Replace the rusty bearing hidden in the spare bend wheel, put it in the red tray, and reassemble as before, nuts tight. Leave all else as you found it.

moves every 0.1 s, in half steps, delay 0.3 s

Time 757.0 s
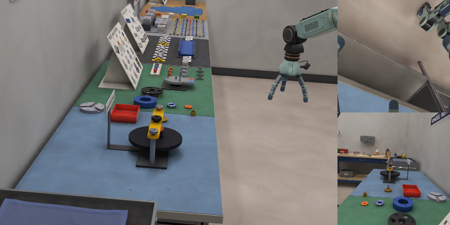C521 R631651726500600499496499400142t500418647i571541647m429541647e669558654

hold
B501499500
B505495500
B511490499
B516485499
B521481499
B525477498
B529473498
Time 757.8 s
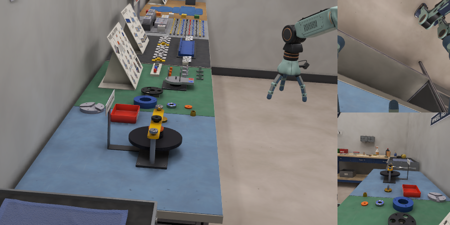C521 R630651728500600500496500400142t500418647i571541647m429541647e667558656

B532470498
B535468498
B538466498
B540463497
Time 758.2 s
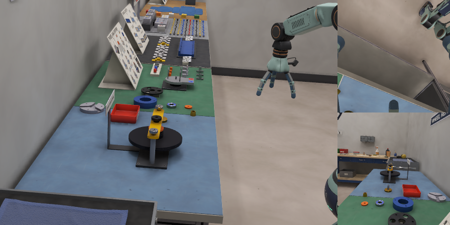C521 R620651738500600500495500400142t500418647i571541647m429541647e657558666

B540463497
B540462497
B540463498
B540463498
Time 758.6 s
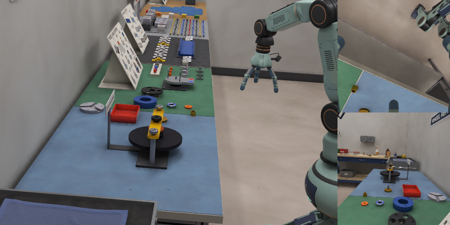C521 R605651754500600500495500400142t500418647i571541647m429541647e642558682

B538465498
B534468498
B532471498
B528474498
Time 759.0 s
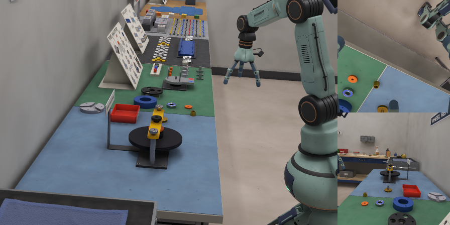C521 R589651772500600500494500400142t500418647i571541647m429541647e625558699

B524478498
B520481498
B515486499
B510491500
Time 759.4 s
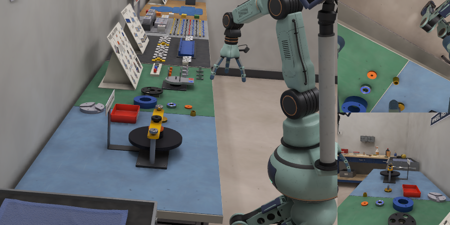C521 R576651786500600499493499400142t500418647i571541647m429541647e612558713

B505496500
hold
hold
hold
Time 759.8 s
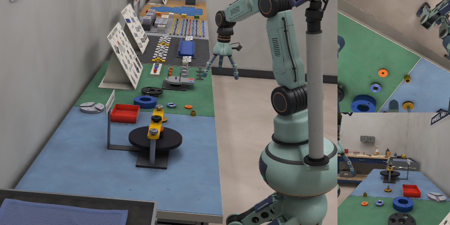C521 R569651793500600499493499400142t500418647i571541647m429541647e605558720

hold
R500502500e498490505
R500502500e497482508
Re495476512
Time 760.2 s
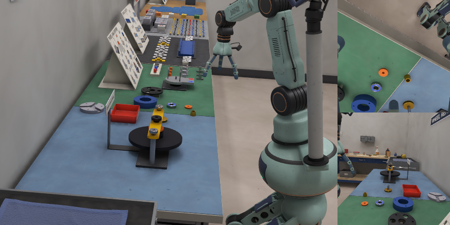C521 R570651793500600499493499400142t500418647i571541647m429541647e605558720

Re495472512
Re493468513
R500502500e492464515
Re491462518
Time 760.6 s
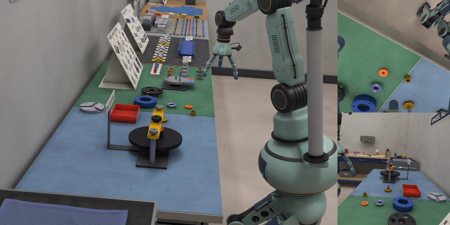C521 R569652793500600499493499400142t500418647i571541647m429541647e604555722

Re489460519
Re490460521
Re490462521
Re492466520
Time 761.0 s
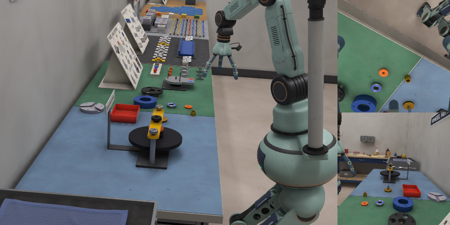C521 R569652793500600499493499400142t500418647i571541647m429541647e603547725

Re493470517
R500498500e494476514
Re497482511
hold
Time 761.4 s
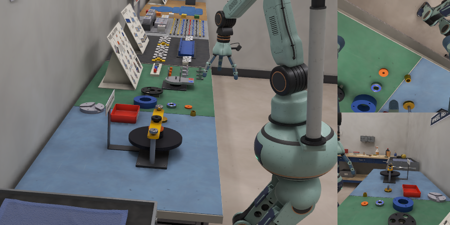C521 R569652793500600499493499400142t500418647i571541647m429541647e601539729

hold
hold
hold
hold
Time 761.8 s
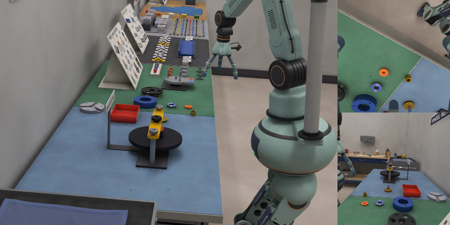C521 R569651793500600499493499400142t500418647i571541647m429541647e600535732

hold
E503502
E518510
E541521
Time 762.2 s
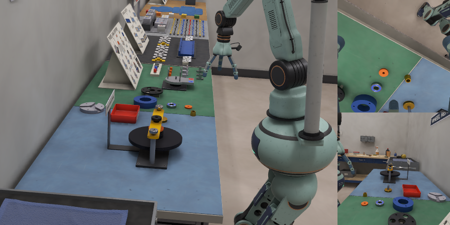C521 R569652793500600499493499400142t500418647i571541647m429541647e600535732

E556529
E553527
hold
hold
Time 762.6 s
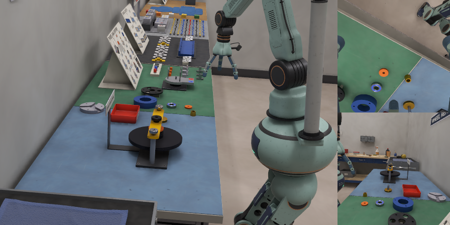C521 R569651793500600499493499400142t500418647i571541647m429541647e600535732

hold
hold
hold
hold
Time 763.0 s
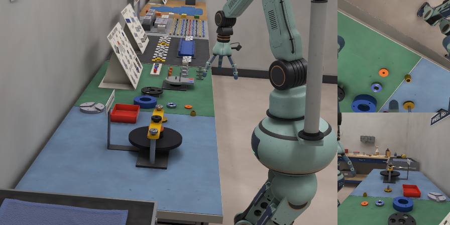C521 R569651793500600499493499400142t500418647i571541647m429541647e600535732

hold
R491498488500520500500t500511500i491495500m509495500
R482496473500544500500t500512500i490494500m510494500
R472494457500568500500t500510499i491495499m509495499
R461494443500584502500t500507499i491495499m509495499
R449494428498594502500t500506500i490495500m510494500
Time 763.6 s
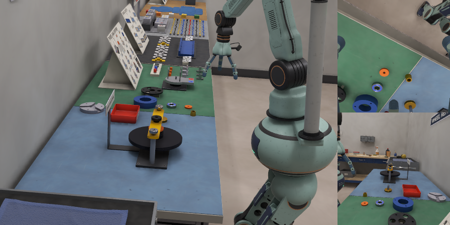C521 R569651792500600499487499401142t500421647i568539647m432539647e600535731

R443490419498596500500t500506500i489494500m511494500
R441490413498594500500t500506500i489494500m511494500
R439490411498594502500t500507500i490494500m510494500
R437490412498594502500t500508500i490494500m510494500
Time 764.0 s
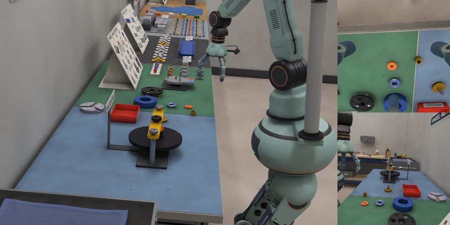C521 R560650780500600500434500425112t500434646i555532646m445532646e600533724

R437490410498596502500t500508500i490494500m510494500
R437492410497596503500t500509500i490494500m510494500
R438490409497596503500t500509500i490494500m510494500
R438490409496594501500t500511500i490494500m510494500
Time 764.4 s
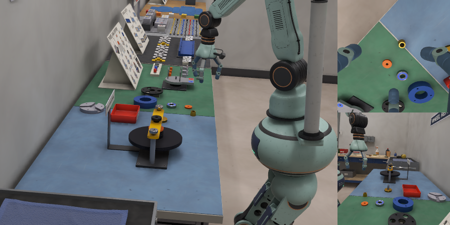C521 R547648762500600501401500486087t500443647i542525647m458524647e600532717

R437490410496594501500t500512500i496497500m505498500
R437490412497594503500t500512500i496498500m504498500
R437490410498596502500i499500500m501500500
R438490409498594500500t500510497i483490494m516490494
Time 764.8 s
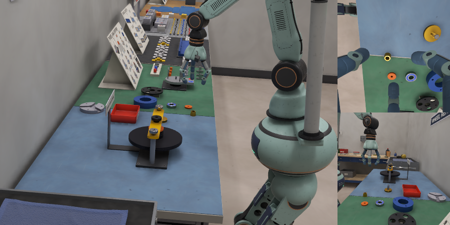C521 R534646742500600501416500555061t500455647i530518647m470517647e598532712

R437490410496594501500t500504500i499499500m501499500
R437492410497596503500t500513496i485491493m515491493
R439494413498594502500t500499501i507504502m493504502
R445496420498596500500
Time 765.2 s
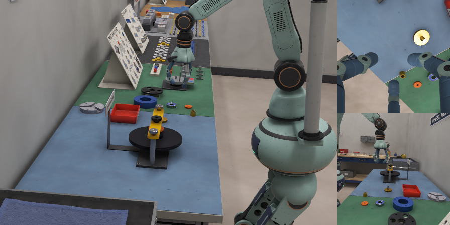C521 R520644723500600501472499596043t500468646i524514646m476514646e592534709

R452502431496596501500
R461510445497596503500t500498501
R472518459498590500500
R485520477498572500500
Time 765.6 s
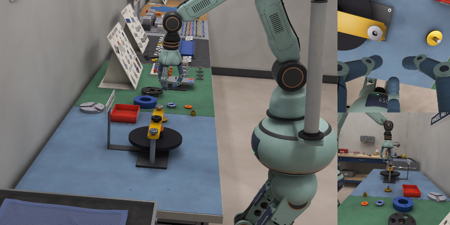C521 R508642704501600501541499591037t500471645i522513645m478513645e583537705

R494520491500548500500
R498512498500524502500
hold
hold
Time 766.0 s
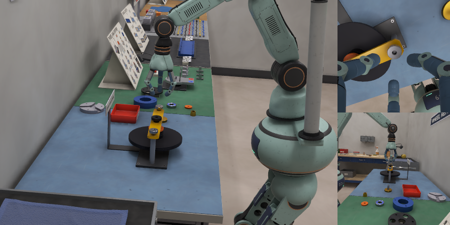C521 R501646695500600500588499548045t500469646i526515646m474515646e577541702

hold
R502516502
R505532503t500504499i495497499m505497499
R505544503t500500501i501500500m499500500
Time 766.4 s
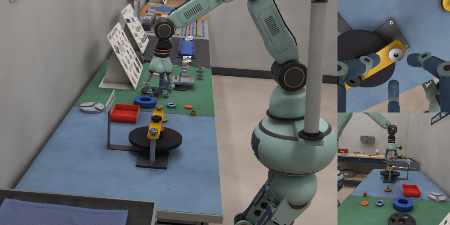C521 R501647695500600501592500538045t500469646i526515646m474515646e576541702

R505548503t500505499i494497499m506497499
R502542502t500499501i501501501m499501501
R500530500t500505500i497498501m503498501
R500518500i497498501m503499501
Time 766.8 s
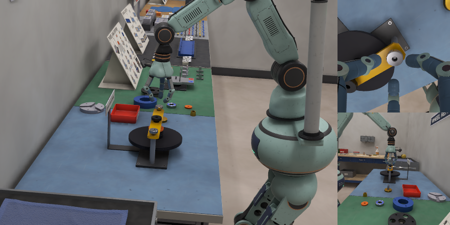C521 R501653695500600500592500539040t500471646i524514646m476514646e574543702

R500510500t500505500m504498500
Rt500505500i495497500m505497500
Rt500501500i498499500m501499500
Rt500504498i494497497m506497497
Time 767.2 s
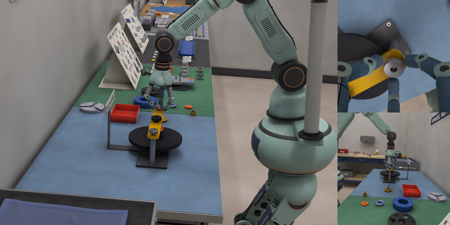C521 R502660696500600500592500539035t500475647i522513647m478513647e571545701

Rt500508496i489494494m510494495
R502500500500492500500t500511495i486492492m513493493
R502500500500454500500t500508497i490494495m509495496
R500498500500414500500
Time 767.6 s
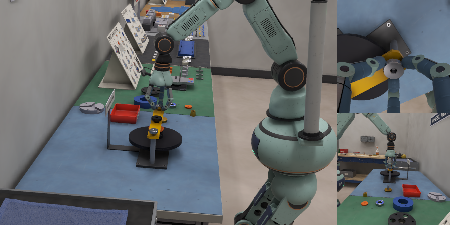C521 R502661696500600500592500539026t500478646i518511646m482510646e571545701

R500498500500396500500i491493496
R500498500502392500500t500509496i489491494m510495495
R500498500502392500500t500510495i488490493m512494494
R500498500500392500500t500511495i486489492m513494493
